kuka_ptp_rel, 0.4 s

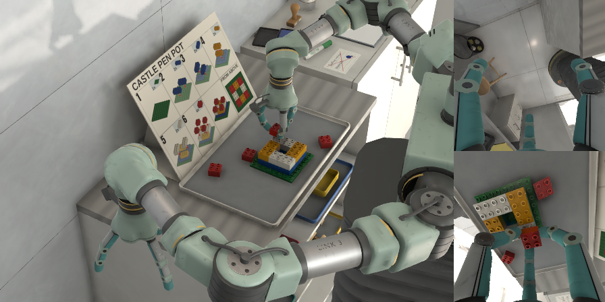R joints 94 60 -111 106 -118 85 -97, 456 -347 886, 0 1 -100, 48 -88 0, 32, tips 0 -24 146, 22 13 146, -20 12 146. L joints 98 47 -87 82 -129 124 -97, 552 329 1059, 0 0 -100, 0 -100 0, 142, tips 0 82 147, 71 -41 147, -71 -41 147. Torso joints 384. Base. Camera 88 1199 2171, 24 -72 -65, -95 -31 0

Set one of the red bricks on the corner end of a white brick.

R: PTP_REL {A1 -0.25, A2 -0.29, A3 -0.10, A4 -0.39, A5 0.44, A6 -0.03, A7 -1.16}
R: GRIP(17.5)
L: PTP_REL {A1 0.02, A2 0.04, A3 0.02, A4 0.11, A5 -0.01, A6 0.02, A7 0.06}
